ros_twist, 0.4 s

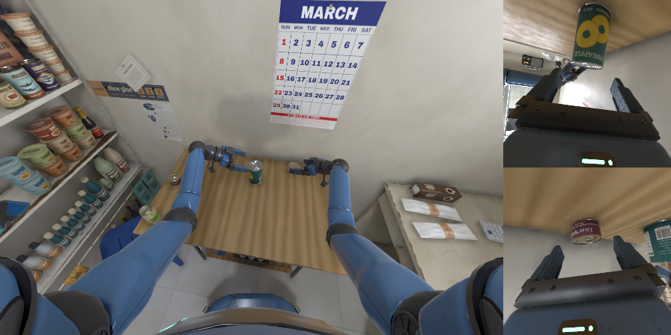R 734 -259 61, 59 50 -63, -64 77 0, 93. L 688 35 148, 15 -86 -49, 99 17 0, 94. Base. Head 0 49. Camera 109 0 767, 66 0 -75, 0 -100 0

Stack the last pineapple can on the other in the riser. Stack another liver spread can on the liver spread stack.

right_twist: {linear: {x: 0.052, y: 0.044, z: -0.068}, angular: {x: 0.03, y: -0.03, z: 0.00}}
right_gripper: {position: 0.093}
left_twist: {linear: {x: 0.013, y: -0.082, z: -0.081}, angular: {x: -0.26, y: -0.04, z: 0.00}}
left_gripper: {position: 0.094}
cmd_vel: {linear: {x: 0.000, y: 0.000}, angular: {z: 0.000}}
head: {pan: 0.00, tilt: 0.00}
